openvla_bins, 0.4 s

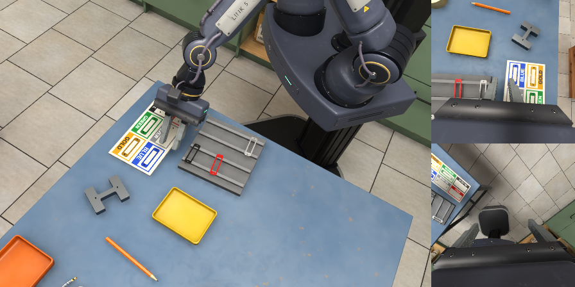R -71 -454 936, -11 56 82, -32 -80 50, 110. L -106 -6 898, -32 84 44, -89 -43 17, 23. Camera 811, 11 -56 -82

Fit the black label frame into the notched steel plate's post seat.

128 128 128 128 128 128 255 159 143 131 129 125 125 54
